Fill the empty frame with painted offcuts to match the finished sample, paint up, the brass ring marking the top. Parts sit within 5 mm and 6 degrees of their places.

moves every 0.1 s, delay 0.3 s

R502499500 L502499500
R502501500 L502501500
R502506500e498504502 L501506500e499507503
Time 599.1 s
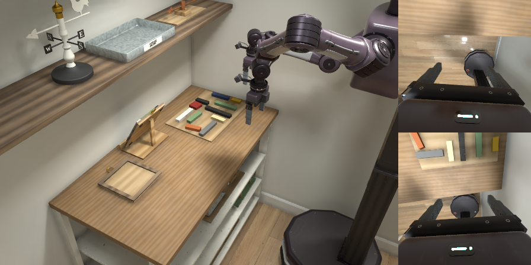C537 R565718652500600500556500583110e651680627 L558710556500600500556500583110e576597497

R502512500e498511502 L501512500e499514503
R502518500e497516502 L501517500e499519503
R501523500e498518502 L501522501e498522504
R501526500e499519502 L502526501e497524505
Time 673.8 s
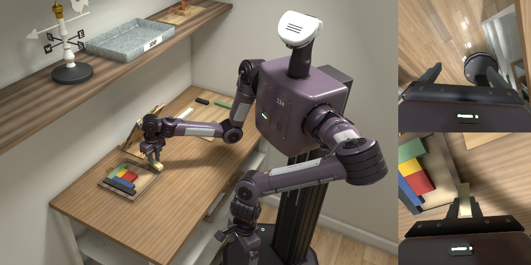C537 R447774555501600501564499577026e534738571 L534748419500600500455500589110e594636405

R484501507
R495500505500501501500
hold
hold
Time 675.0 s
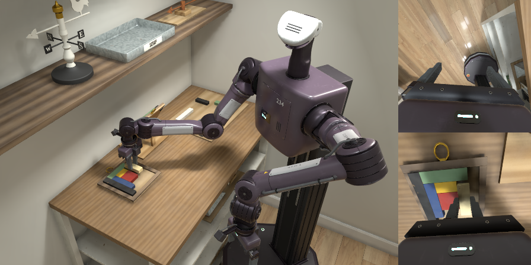C537 R425777554500600500550500586026e515729567 L534748419500600500455500589110e594636404

R501506500
R499503500
R497501500
hold
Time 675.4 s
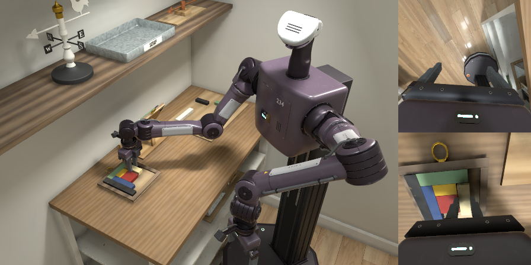C537 R425781554500600500550500586026e515729567 L534748419500600500455500589110e594636405

R499500500500500500510
hold
hold
hold
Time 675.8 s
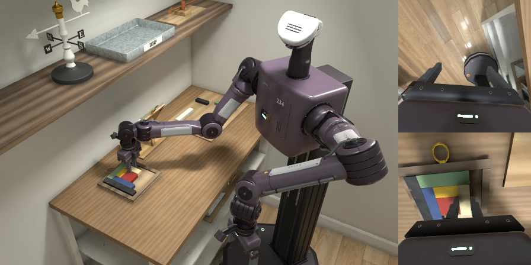C537 R424782554500600500550500586026e514729567 L534748419500600500455500589110e594636405

hold
hold
hold
hold
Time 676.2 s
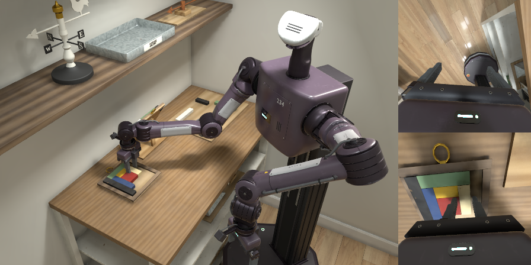C537 R424782554500600500550500586036e513728567 L534748419500600500455500589110e594636405

hold
hold
R501499501
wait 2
R501496501
R501493501
R501489500
R503486499500500500503
R513487496500501500500
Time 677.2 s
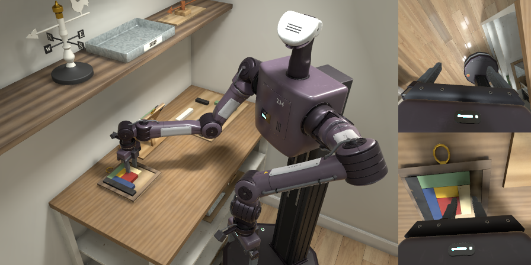C537 R423781554500600500550500586036e514728567 L534748419500600500455500589110e594636405

R526492494500502500500
R541496496500508500500
R552498501500517500500
R557500509500528500500
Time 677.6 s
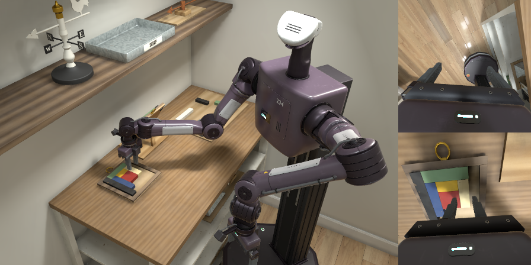C537 R426776553500600500551500586036e515730567 L534748419500600500455500589110e594636405

R556501517500536499500
R554501524500540499500
R552501528500542499500
R549500532500542499500e545502521
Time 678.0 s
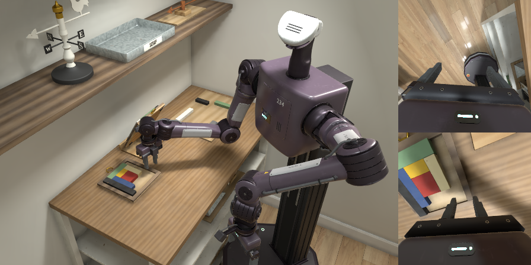C537 R449775555499600500576500566039e534738571 L534748419500600500455500589110e594636404

R547500536500542499500e544498519
R545501540500542500500
R541501543500541500500
R537500546500542499500
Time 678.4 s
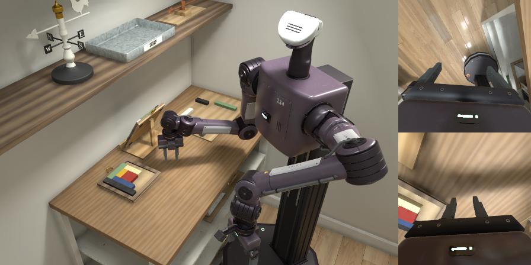C537 R471775567500600500600500509039e555741581 L534748419500600500455500589110e594636405

R534500548500542499500
R529501551501541499500
R524501555501541499500
R518501557500542500500
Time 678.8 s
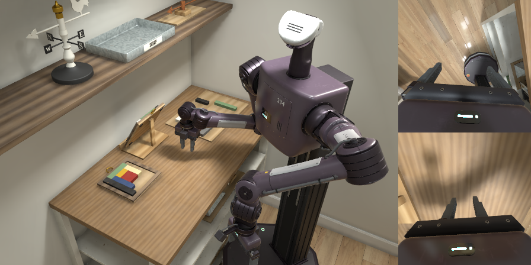C537 R489775585500600499586500448039e573738586 L534748419500600500455500589110e594636405

R511502558500542500500
R503504559501541499500
R495506559501540499500
R489507554501538500500
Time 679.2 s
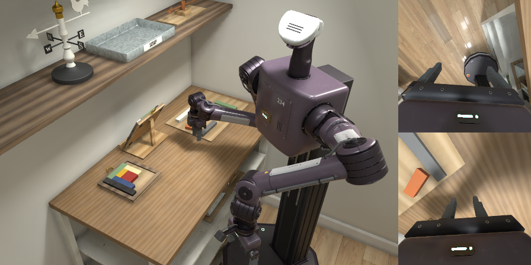C537 R498776609499600499539499408039e580737585 L534748419500600500455500589110e594636405

R485506546501534500500
R488504531500523500500
R493501516500512500500
R498500506501505500500
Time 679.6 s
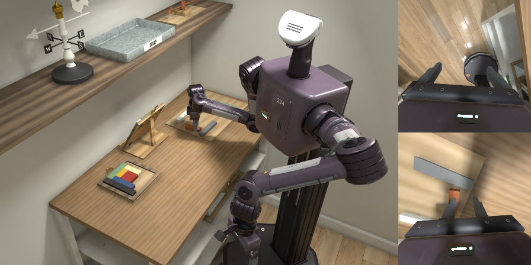C537 R496778632500600500481500402039e569739590 L534748419500600500455500589110e594636405

hold
hold
hold
hold
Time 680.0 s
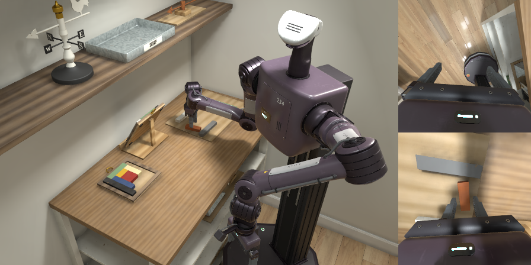C537 R493779639500600500464500407039e561738594 L534748419500600500455500590110e594636405

hold
R501505501
R501510501
R501510500500501500500
R501507500500501500477
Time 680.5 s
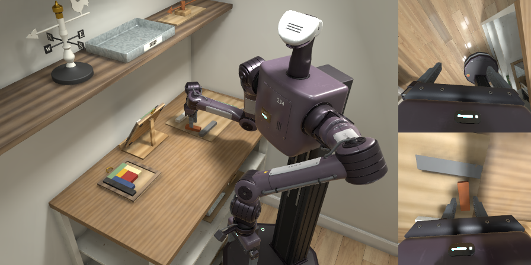C537 R493779639500600500465500406039e561738594 L534748419500600500455500589110e594636405

hold
hold
hold
hold
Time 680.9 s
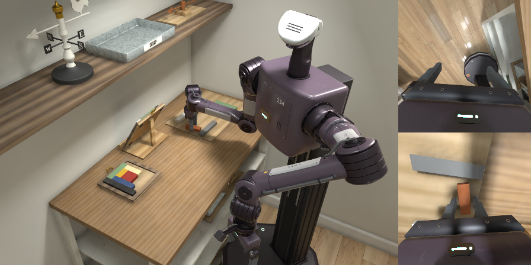C537 R493783639500600500464500407039e560739591 L534748419500600500455500589110e594636405

hold
hold
R501496500
R501491500
R501482500
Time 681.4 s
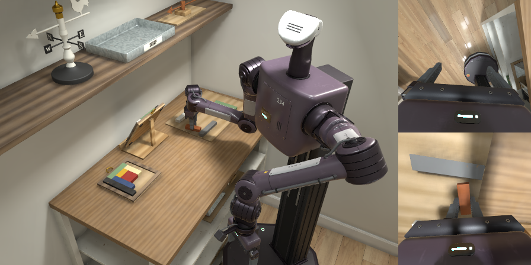C537 R493783639500600500464500407026e560739591 L534748419500600500455500589110e594636405

R503476497500498500500
R509480486500493500500
R514488473499487500500
R518495455499480500500
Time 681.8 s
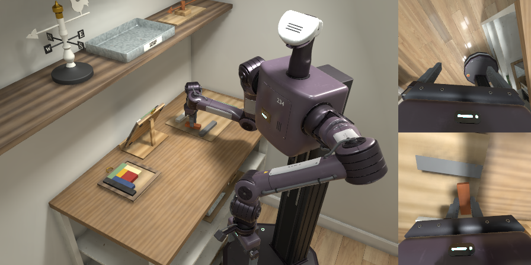C537 R493778639500600500464500407026e561738594 L534748419500600500455500589110e594636405

R517498441500475500500
R509499434500472500500
R498499433499471500500
R485500435499471500500
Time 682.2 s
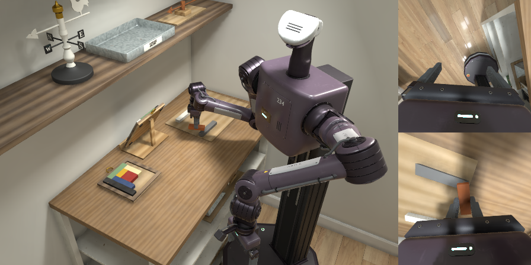C537 R499773624500600500487500401026e572737593 L534748419500600500455500589110e594636405

R474501438499471500500
R463500442499471500500
R456499447499472500500
R451499451499471501500
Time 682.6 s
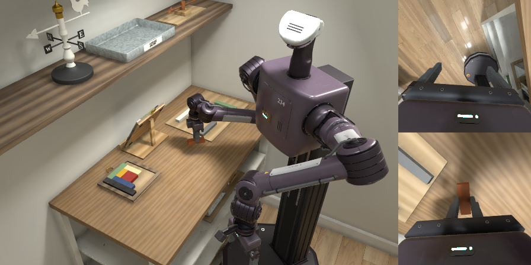C537 R496773595500600501531500405026e580735592 L534748419500600500455500589110e594636405

R448499454499471501500
R445500458500474501500
R444500460500478501500
R442502461499486501500
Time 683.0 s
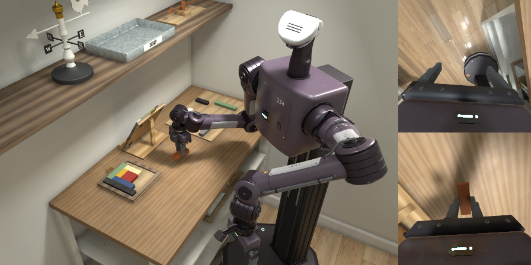C537 R476773572501600500568500427026e562739592 L534748419500600500455500590110e594636405

R442504462499493501500
R446505465
R453504469
R468502479
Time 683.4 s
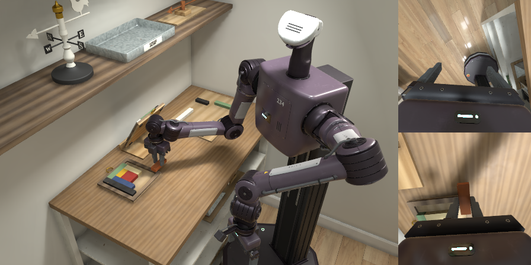C537 R452775554501600500585499448026e538739579 L534748419500600500455500590110e594636405

R484500490
R494500497500500501500
hold
hold
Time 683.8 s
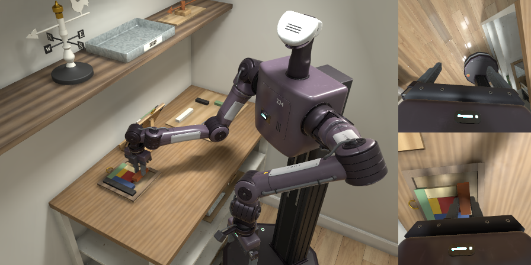C537 R435777542501600500586499449026e520732566 L534749419500600500455500589110e594636405

hold
hold
hold
hold
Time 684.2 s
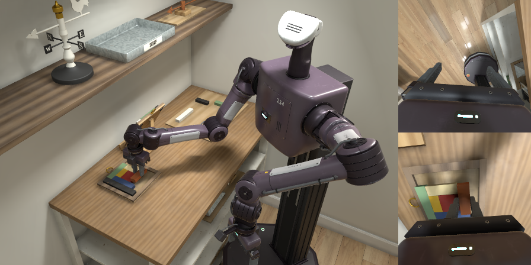C537 R434777541500600500586500449026e519731565 L534748419500600500455500589110e594636404

R500499502
hold
hold
hold
R501502501
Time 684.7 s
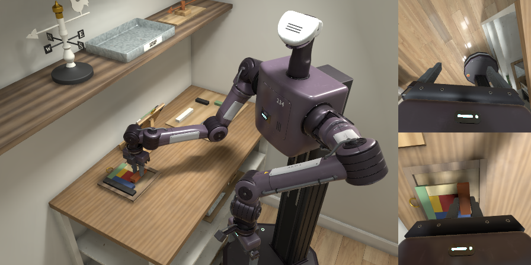C537 R433777542500600500586500449026e519731565 L534748419500600500455500589110e594636405

R502504501
R502507501
R501508501
R501507500
R500505500
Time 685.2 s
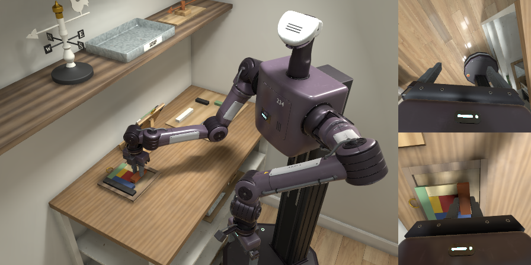C537 R434778542500600500586500449026e519731565 L534748419500600500455500589110e594636405

R498503500
R497501500
R498499500
R498499501500500501510
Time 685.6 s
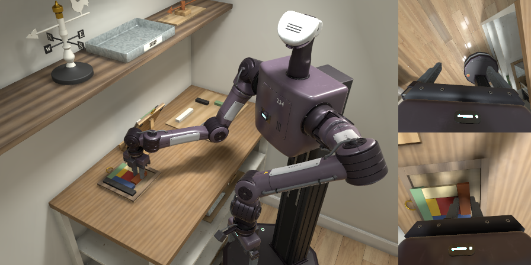C537 R434781541500600500586500449026e520732564 L534748419500600500455500589110e594636405

hold
hold
hold
hold
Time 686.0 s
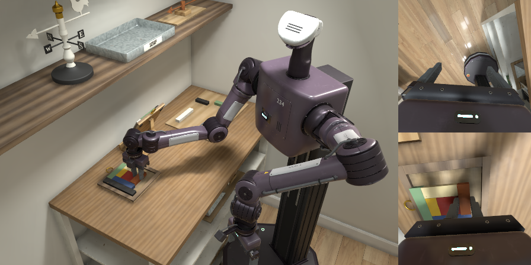C537 R433782541500600500586500449026e519731563 L534748419500600500455500589110e594636405

hold
hold
hold
R501497501
R501494501
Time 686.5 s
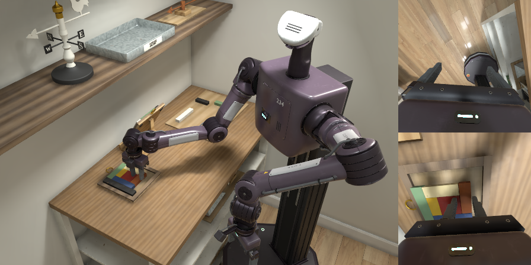C537 R432782541500600500586500449036e519731563 L534748419500600500455500590110e594636405

R501489501
R504486502500500500503
R514488507
R527493515
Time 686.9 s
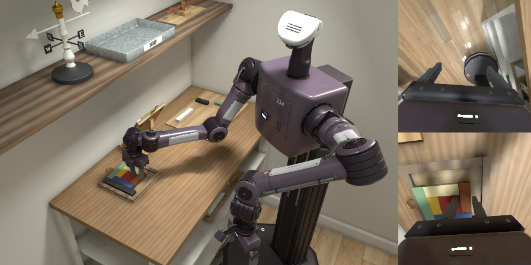C537 R432780541500600500586500449036e519731564 L534748419500600500455500589110e594636405

R541496526
R551498534
R554500540
R552501544
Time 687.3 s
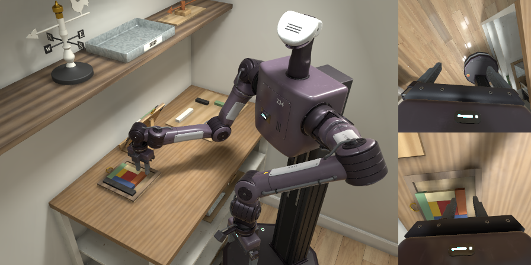C537 R440776546499600500586501449039e523734569 L534749419500600500455500590110e594636404

R549501548500501499500e550506520
R546501551e550502513
R543500554e546499509
R539500557500501499500e540497503
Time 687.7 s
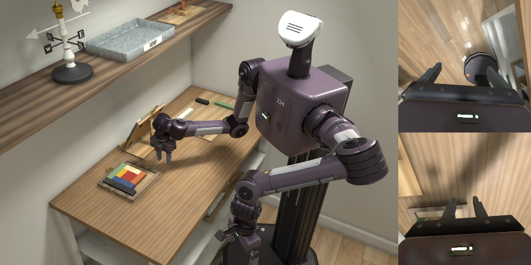C537 R463775563499600500586501449039e544740583 L534748419500600500455500589110e594636405

R534501560
R530501562
R525501564
R520501566501501500500
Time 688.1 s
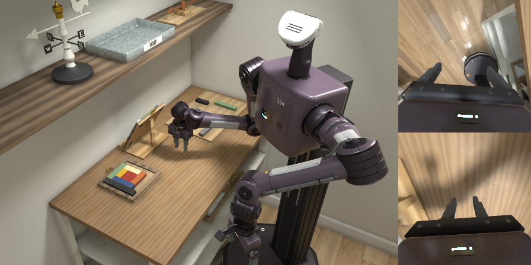C537 R481775587500600500585500448039e565740586 L534748419500600500455500589110e594636405

R514501568
R508501568500501499500
R501502569
R495503569501501500500
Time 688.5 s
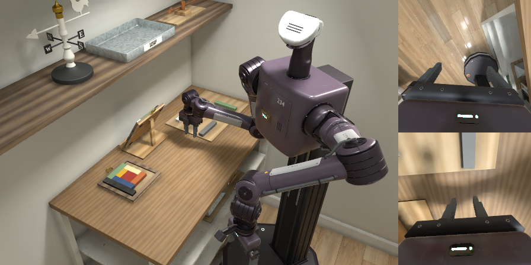C537 R490775611500600500585500448039e571740581 L534748419500600500455500589110e594636405

R489504568501501500500
R484506566500501500500
R480507559500501500500
R480506551
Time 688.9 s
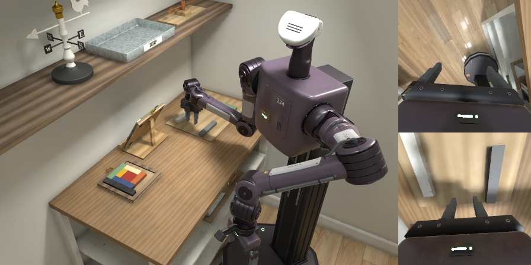C537 R491776644500600500584500446039e558741586 L534748419500600500455500589110e594636405

R485504535
R492502518
R497500506
hold
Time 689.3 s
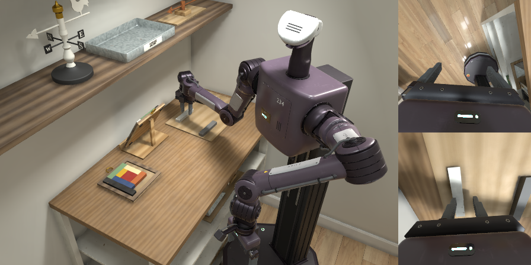C537 R482779668501600499584499445039e539735599 L534748419500600500455500589110e594636405

hold
hold
hold
R501500500
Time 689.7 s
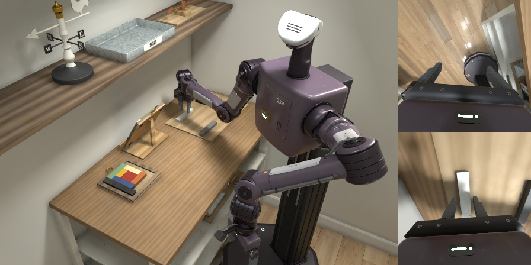C537 R481779671500600500584499446039e536733602 L534748419500600500455500589110e594636405

R501503500
R501508499
R501509499500501500500
R502507500
R502504500500500501477
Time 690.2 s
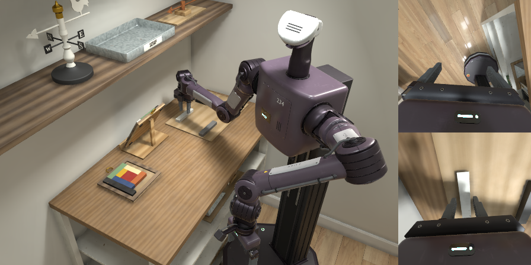C537 R481780671500600500584499446039e535733602 L534748419500600500455500589110e594636405

hold
hold
hold
hold
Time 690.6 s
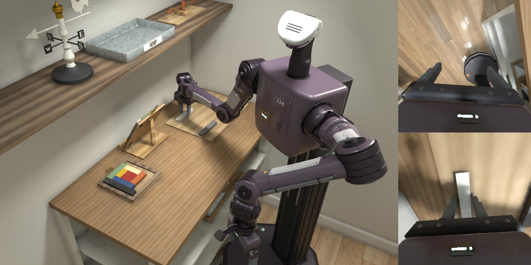C537 R481783671500600499584500445039e535733601 L534748419500600500455500589110e594636405

hold
hold
hold
R501498500
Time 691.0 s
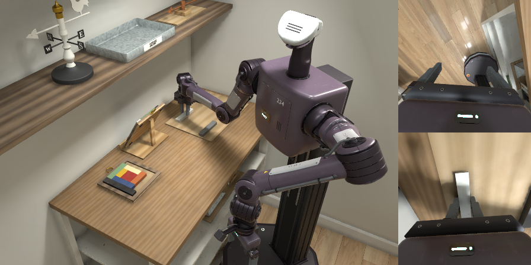C537 R481783671500600500584500445026e535733601 L534748419500600500455500589110e594636405

R501494500
R501486499
R502478499
R505477492500497500500
R511483481500491500500
R517491465500485500500
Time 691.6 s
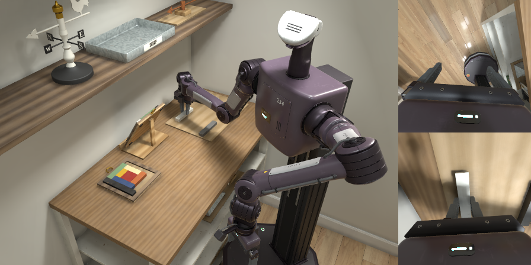C537 R481781671500600500584500445026e535733601 L534748419500600500455500589110e594636405

R520496450500479500500
R519498441499475499500
R515499437499473499500
R509500435499473500500
